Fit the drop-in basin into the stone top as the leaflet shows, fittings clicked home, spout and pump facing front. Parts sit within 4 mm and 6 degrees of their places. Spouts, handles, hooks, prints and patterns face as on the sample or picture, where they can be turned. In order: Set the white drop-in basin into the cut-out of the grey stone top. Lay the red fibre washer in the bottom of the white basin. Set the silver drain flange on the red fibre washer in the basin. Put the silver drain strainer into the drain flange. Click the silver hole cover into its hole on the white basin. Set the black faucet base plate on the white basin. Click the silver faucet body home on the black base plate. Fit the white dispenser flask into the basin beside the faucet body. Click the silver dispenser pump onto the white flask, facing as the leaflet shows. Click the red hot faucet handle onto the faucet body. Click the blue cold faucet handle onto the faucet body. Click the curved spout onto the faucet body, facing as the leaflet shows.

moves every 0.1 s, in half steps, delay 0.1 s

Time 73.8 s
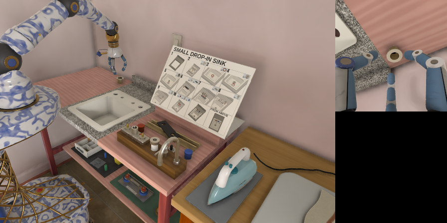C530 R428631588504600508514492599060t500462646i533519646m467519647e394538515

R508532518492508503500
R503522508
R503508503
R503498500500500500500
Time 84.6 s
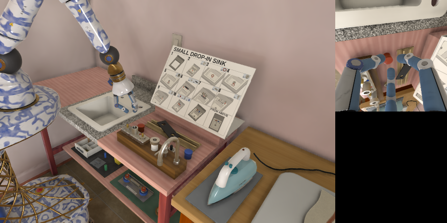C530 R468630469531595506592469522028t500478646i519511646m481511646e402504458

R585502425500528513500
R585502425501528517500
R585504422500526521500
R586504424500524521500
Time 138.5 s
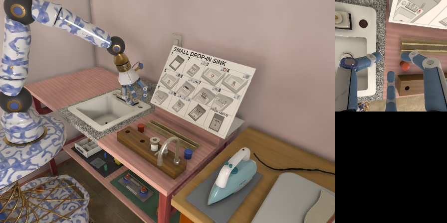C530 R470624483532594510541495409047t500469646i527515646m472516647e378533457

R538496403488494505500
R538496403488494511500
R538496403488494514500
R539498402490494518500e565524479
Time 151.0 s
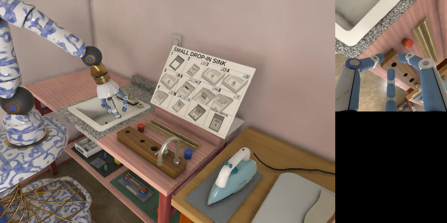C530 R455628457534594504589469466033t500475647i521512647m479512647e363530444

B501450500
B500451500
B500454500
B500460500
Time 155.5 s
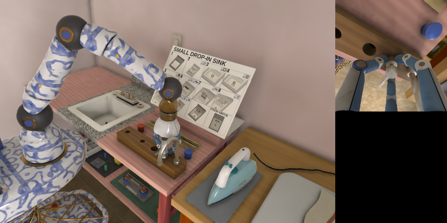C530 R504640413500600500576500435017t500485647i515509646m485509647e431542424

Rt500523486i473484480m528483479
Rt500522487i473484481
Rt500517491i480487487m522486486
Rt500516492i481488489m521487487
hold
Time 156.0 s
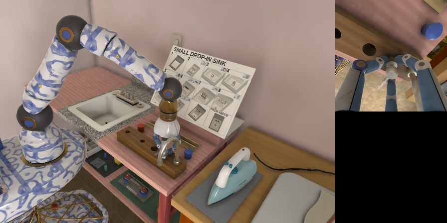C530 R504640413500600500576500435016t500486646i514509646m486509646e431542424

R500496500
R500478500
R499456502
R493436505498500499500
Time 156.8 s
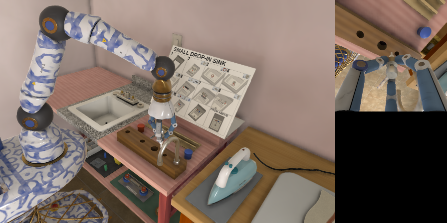C530 R497624419505600500576496435016t500485646i515509646m486509646e420537425

R416492573504500480500t500523486i473484480m528483479
R418498574506500481500t500522487i473484481
R421500577507500482500
R427500582510498485500
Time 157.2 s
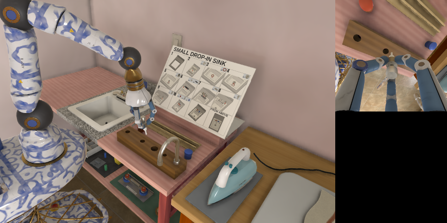C530 R482623433519598502575487435016t500486646i514509646m486509646e395531423

R436498587512498489500
R449498593512498495500
R460500600513498500500
R474500604512498505500
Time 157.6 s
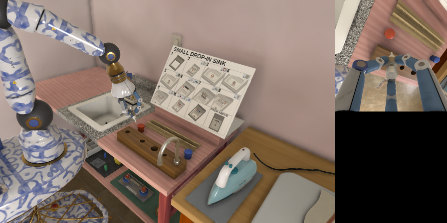C530 R468623452528596509574484435016t500486646i514509646m486509646e381531420

R486500609508498509500
R500498611504498514500
R510500611500498516500
R517500612497498519500
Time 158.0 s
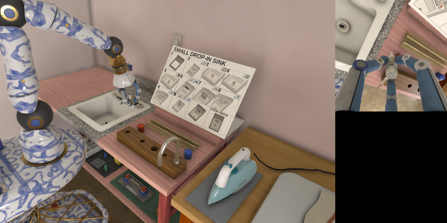C530 R464622477521597514576493435016t500486646i514509646m486509646e388530424

R521502610493500520500
R524506610490500521500
R523512609489500519500e602542577
R520520599490498515500e589550574
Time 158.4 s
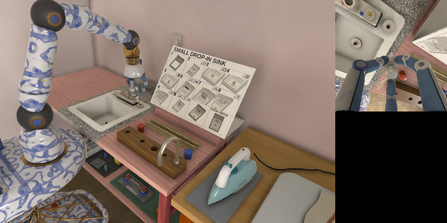C530 R467623498508599509576499435016t500486646i514509646m486509646e408534438

R516530582491498511500
R510540553495500506500
R506542524
R503526505
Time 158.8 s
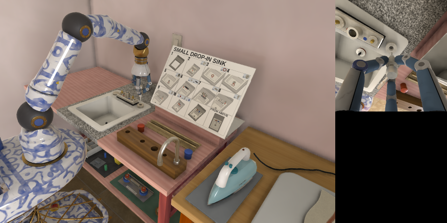C530 R471630516499600501577501436016t500486646i514509646m486509646e424544453

Rt500520489i476485484m525484482
R498500499500500500500t500516492i481488488m520487487
hold
hold
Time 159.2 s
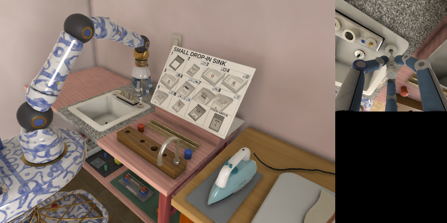C530 R471633516499600501577502436016t500485646i514508646m486509646e425545454

R499514502500496500500
R496530502500494497500
R496536502
R500532500498498499500t500517491i480488487m522486486
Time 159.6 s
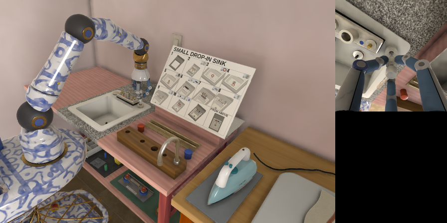C530 R470637517500600501578501438016t500485647i514508646m486509646e425546454

R501520498t500516491i481488488m521487487
hold
hold
hold
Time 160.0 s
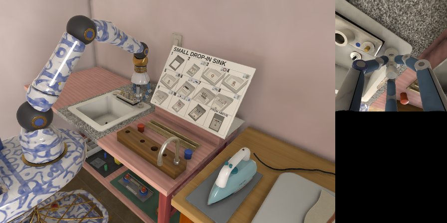C530 R470641516500600500579500438016t500485646i515508646m486509646e426547456

hold
R500500500
R500504500
R498506499
R498508499
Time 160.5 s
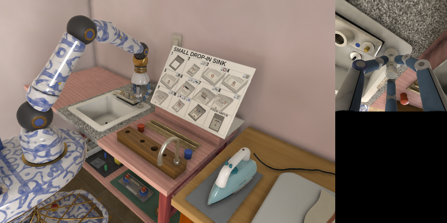C530 R470641517500600500579500438016t500485646i515508646m486509646e426547456

R500506500
R500506500
hold
R500502500
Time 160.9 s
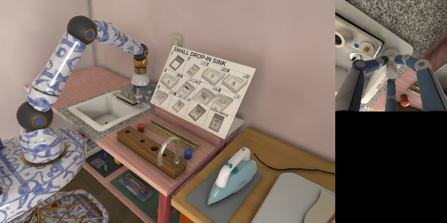C530 R470643516500600500579500438016t500485646i515508646m486509646e426547456

hold
R500502500
R500506500
R500508500
hold
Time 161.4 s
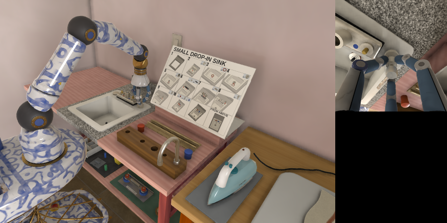C530 R470644516500600500579500438016t500485646i515508646m486509646e427548456

hold
hold
R500488500
R502480501
R502498501
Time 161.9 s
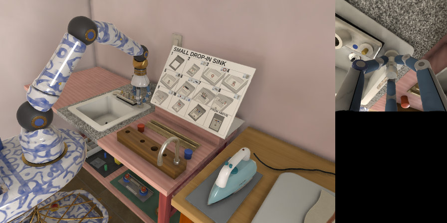C530 R470643516500600500579500438016t500485646i515508646m486509646e427547456

R500522500
R500528500
R500522500
R500518500
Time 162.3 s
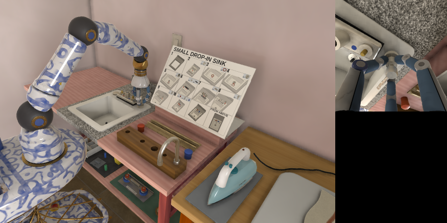C530 R470646516500600500579500438016t500485646i514508646m486509646e427548457

R502524501t500518490i478487486m523486484
R502528501t500521488i476486483m526485482
R502534501t500523487i474485481m528484480
hold
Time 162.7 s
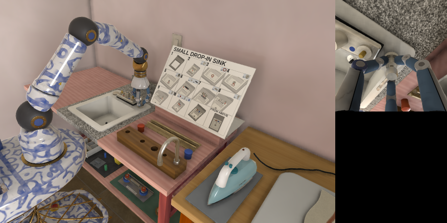C530 R470647516501600501579500438016t500486645i514508645m485509645e427548457

Ri474484482m528483481
Rt500521488
hold
R502530501
R502514501
R502500501t500516492i480488488m522487487
R500498500t500506498i493496497m508495497
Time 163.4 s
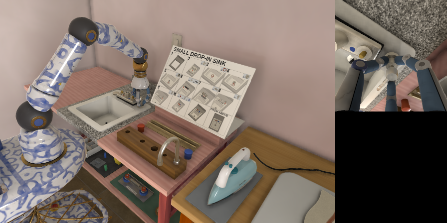C530 R470647517500600501579500438015t500486645i514509645m485509645e427549457

Rt500500499i500500499m500500499
R502500501t500499499i500500499m499501499
Rt500499499i501501499m499501499
Rt500499500i501501500m499501500
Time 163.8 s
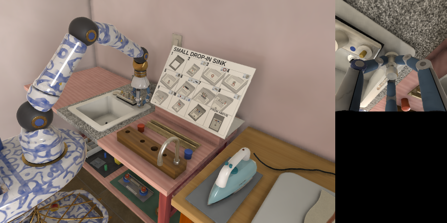C530 R470646517500600500579500438020t500484646i515509645m483510646e427549457

Rt500498500i502501500m499501500
hold
Ri501500500
Rt500498500
Rt500497501i501500501m499500501
Rt500497501i502501501
Rt500497501m499500501
R500496500i502501501m499500500
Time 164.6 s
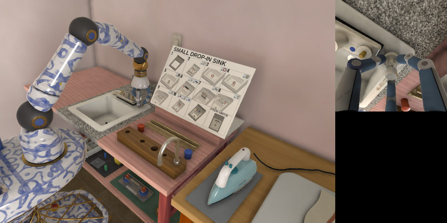C530 R470646517500600500579500438027t500479646i518511646m481512646e427548457

R500476500m499500500
R500450497t500497500i503502501m497501500
R499428492503498497500t500493500i507503500m494503500
R500418482507494492500i506503500
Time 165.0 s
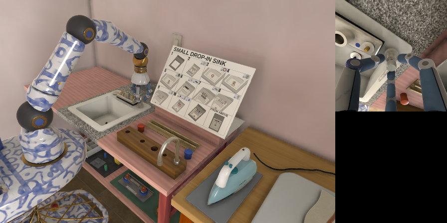C530 R470639516500600501579500438032t500476647i521512647m479512646e426547456

R502430454512488486500
R506450426514482480500m498501500
R506468407511478478500
R505482399508476478500
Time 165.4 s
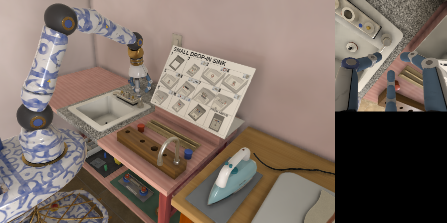C530 R471627508510599509583497445043t500471647i526515646m475514646e415538444

R508494396500474484500
R509500394491472492500
R510510396482474500500
R511520398476476506500
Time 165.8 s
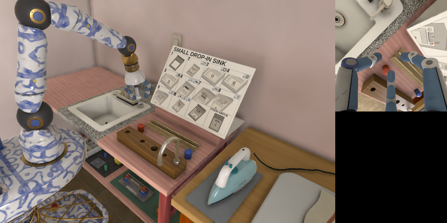C530 R473625483520597512592486464043t500470646i526515646m474515646e401532431

R512538415477478509500
R510552433480482512500
R508558460485488508500
R504550483492494503500
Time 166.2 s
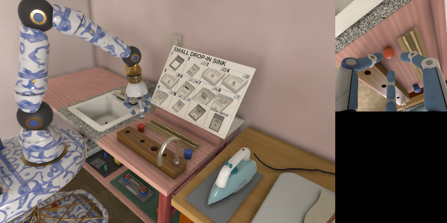C530 R475634465512599500597488481043t500470646i526515646m474515646e404532430

R501530496
hold
R500500500
hold
R500504500
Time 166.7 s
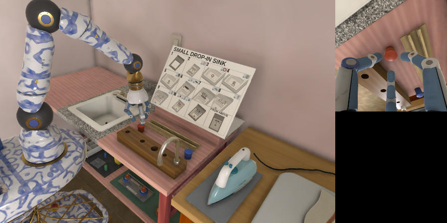C530 R476639464512599498598488483043t500470646i526515646m474515646e408533432

R502518501
R502534501
R502538501
R502532501e523506501
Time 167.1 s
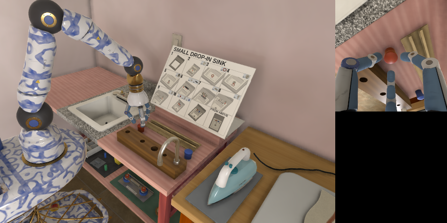C530 R476643464512599498598488483043t500470646i526515646m474515646e411534433

R500520500
hold
hold
Rt500503500i498499500m502499500
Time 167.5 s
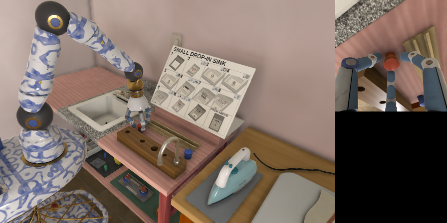C530 R476648464512599498598488482043t500470646i526515646m474515646e414535433

Rt500505500i496498500m504498500
Ri496498500m504498500
Rt500505500i496498500m504498500
Rt500505500i496498500m504498500
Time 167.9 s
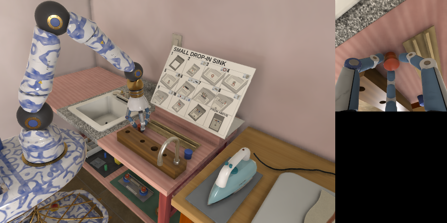C530 R476647464512599498598488482035t500475646i522513646m477513646e414535433

Rt500505500i496498500m504498500
Rt500499500i499499500m504498500
Rt500508496i490494495m510494495
Rt500517492i479488488m520488488
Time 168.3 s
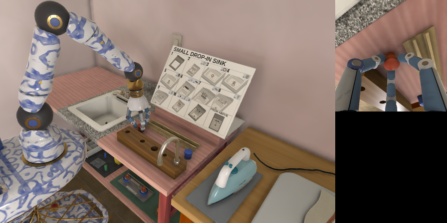C530 R476647464512599498598488482030t500477647i521512647m480512647e414535433

Rt500524487i471484481m527484481
Rt500523488i472484482m526485483
hold
hold
R500478500
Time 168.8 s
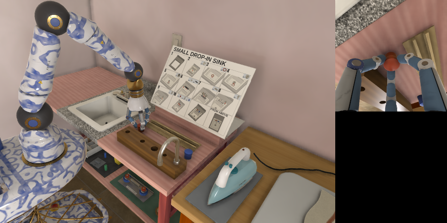C530 R476647464512599498598488482026t500480646i519511646m482510645e414535433

R500452503501498498500
R494432513504490495500
R487426528505478494500
R478434547509472492500
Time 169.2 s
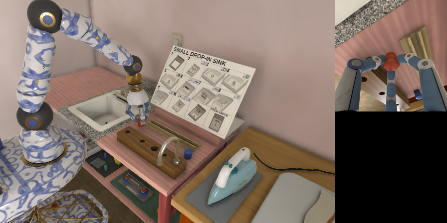C530 R476639466514599500598486485026t500480646i519511646m482510645e408533431

R472448560512468489500
R470466566510466488500
R468476568509464489500
R468484568509464489500
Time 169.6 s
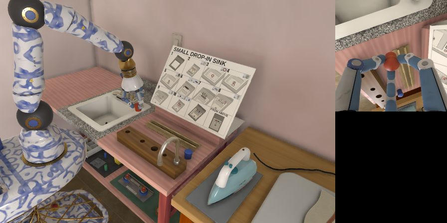C530 R470627478520597510598479507026t500480646i519511646m482510645e398531429

R470490566508464491500
R468494568505464491500
R470494569501462493500
R471496567498462496500
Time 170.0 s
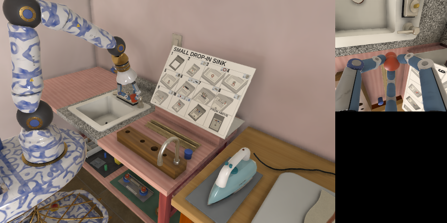C530 R464624493523595521590471531026t500480646i519511646m482510645e395531429

R471500567497464497500i474483483
R470500569494464498500
R469500571493462499500
R470502572490464502500
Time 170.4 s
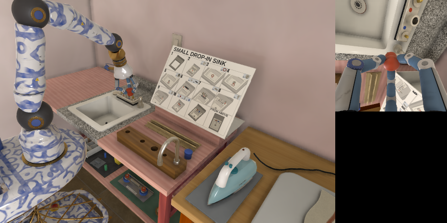C530 R457624507520595523577470556026t500480646i519511646m482511645e399532433

R470502572486464504500
R469504576485466505500
R468506581485466505500
R467512582488470505500
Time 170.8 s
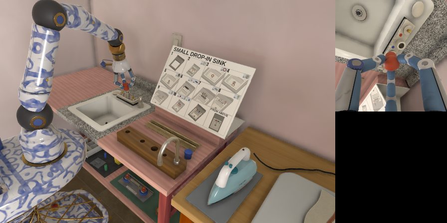C530 R450625523512598518560479577026t500480646i519511646m482511645e409535443

R466518576489474504500
R477528554493482502500e534534550
R488534529496488502500
R495524512
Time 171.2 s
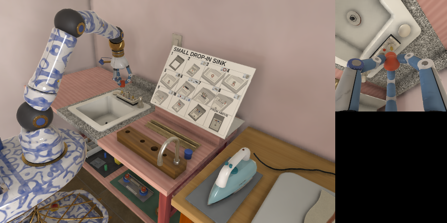C530 R443629538506599511545488589026t500480646i519511646m482511645e418543457

hold
R498500499503500500500
hold
hold
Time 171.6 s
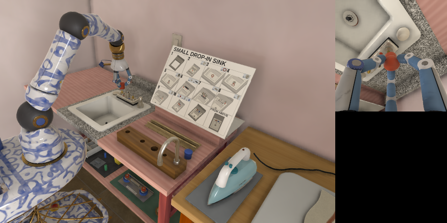C530 R442632540505599511543488590026t500480646i519511646m482511645e419545458

R501500498
R501504498497500503500
R501508498493500505500
R501510498493500505500i473483482m524484484
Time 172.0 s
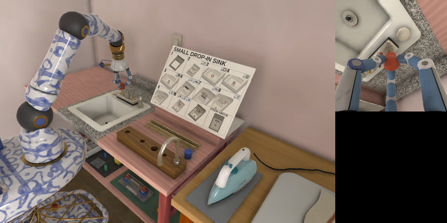C530 R443632540505599511543488590026t500480646i519511646m482511645e420545458

R501510498495500503500
R501510498
R500508500
R501508498
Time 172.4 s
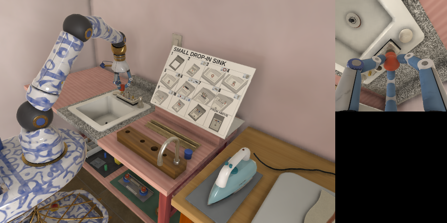C530 R443635539502600506543493590026t500480646i519511646m482510645e421547460

R501510498
R500510500
R500508500
hold
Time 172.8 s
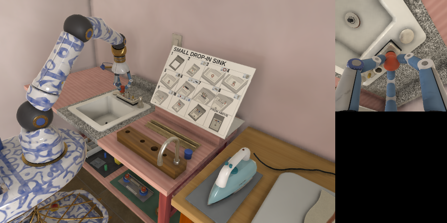C530 R443637539502600507543493590026t500480646i519511646m482510645e422547461

hold
R500500500
R500504500
R500508500
R500512500
